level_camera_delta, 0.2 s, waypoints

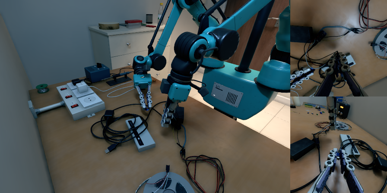R 11 376 533, 15 39 -91, -99 0 -16, 10. L 74 352 403, -18 98 -2, 8 0 -100, 1. Camera 429, 1 53 85, 100 -1 0

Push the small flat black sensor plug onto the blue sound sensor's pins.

R500500500500500500495 L492500505508523500499
